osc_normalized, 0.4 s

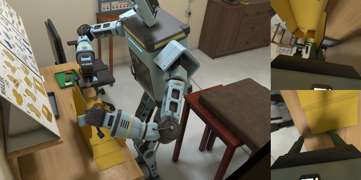R 359 -158 844, 0 7 -100, 100 -1 0, 86. L 480 217 1009, 3 -72 -69, 100 2 2, 2. Base. Camera 685 1110 1883, -37 -71 -61, -90 43 5

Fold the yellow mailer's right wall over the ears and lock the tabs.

[-0.001, 0.052, 0.081, 0.342, -0.042, -0.015, -0.57, 0.000, 0.000, 0.000, 0.000, 0.000, 0.000, 1.00, 0.000, 0.000, 0.000]
